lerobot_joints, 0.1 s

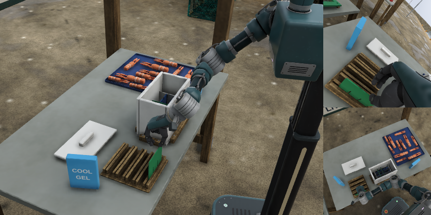R joints 48 -3 -83 79 10 -91 91, 492 177 165, -1 0 -100, 98 -20 -1, 18, tips 15 30 125, 24 63 125, 7 64 125, -10 40 66, -21 39 60. Torso joints 832. Base. Camera 374 1191 1063, 8 -81 -58, -99 -13 4
{"j1.pos": 47.6, "j2.pos": -2.9, "j3.pos": -82.7, "j4.pos": 79.1, "j5.pos": 10.0, "j6.pos": -90.7, "j7.pos": 90.8, "grip.pos": 19, "thumb_x.pos": 14.7, "thumb_y.pos": 30.2, "thumb_z.pos": 124.5, "index_x.pos": 24.2, "index_y.pos": 63.4, "index_z.pos": 125.1, "middle_x.pos": 6.5, "middle_y.pos": 63.5, "middle_z.pos": 125.5, "ring_x.pos": -9.7, "ring_y.pos": 39.8, "ring_z.pos": 65.9, "little_x.pos": -21.4, "little_y.pos": 38.8, "little_z.pos": 59.6, "t1.pos": 832.1, "forward.pos": 0.0, "left.pos": 0.0, "turn_left.pos": 0.0}

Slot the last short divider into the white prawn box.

{"j1.pos": 49.1, "j2.pos": -5.8, "j3.pos": -85.4, "j4.pos": 74.4, "j5.pos": 11.8, "j6.pos": -90.5, "j7.pos": 95.8, "grip.pos": 19, "thumb_x.pos": 14.7, "thumb_y.pos": 30.3, "thumb_z.pos": 124.5, "index_x.pos": 24.1, "index_y.pos": 62.7, "index_z.pos": 125.7, "middle_x.pos": 6.7, "middle_y.pos": 64.1, "middle_z.pos": 125.3, "ring_x.pos": -9.7, "ring_y.pos": 39.8, "ring_z.pos": 65.7, "little_x.pos": -21.2, "little_y.pos": 38.8, "little_z.pos": 59.7, "t1.pos": 832.3, "forward.pos": 0.0, "left.pos": 0.0, "turn_left.pos": 0.0}
